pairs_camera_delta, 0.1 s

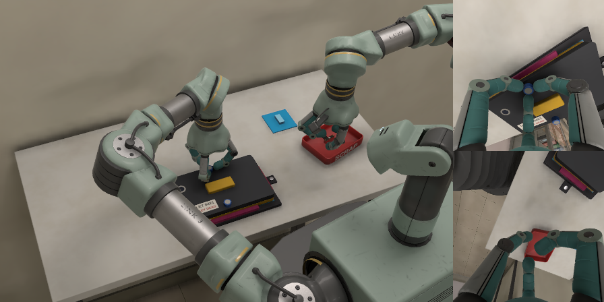R 229 -16 1360, -1 70 72, -39 -66 64, 9, tips 0 0 147, 17 9 108, -16 10 108. L -40 44 1411, -1 70 71, 95 -22 23, 20, tips 0 18 132, 16 -9 132, -16 -9 132. Base. Camera 1081, 1 -70 -72

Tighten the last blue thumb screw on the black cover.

R: position x=+0 y=+0 z=+0 grip=+1 thumb thumb_x=+0 thumb_y=+0 thumb_z=+0 index index_x=-1 index_y=+0 index_z=+0 middle middle_x=+0 middle_y=+0 middle_z=+0 | L: position x=+0 y=+0 z=+0 rotation rx=+0.4 ry=-22.8 rz=-23.5 grip=+1 thumb thumb_x=+0 thumb_y=+1 thumb_z=+0 index index_x=+0 index_y=+0 index_z=+0 middle middle_x=+0 middle_y=+0 middle_z=+0
